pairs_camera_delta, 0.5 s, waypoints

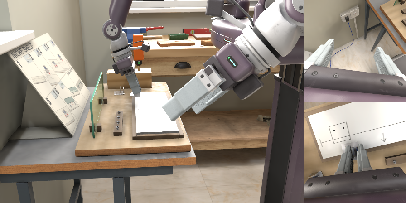R -56 -44 1072, 35 89 31, 0 33 -94, 15. L 56 7 487, -69 60 42, 48 -7 88, 94. Base. Camera 1190, -1 -94 -34

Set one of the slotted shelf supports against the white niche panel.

R: position x=+18 y=-12 z=+18 rotation rx=+0.3 ry=+38.6 rz=+11.7 grip=-15 | L: position x=+0 y=+0 z=+0 rotation rx=-0.1 ry=+0.0 rz=+0.0 | base forward=+0 left=+0 turn_left=+0.0
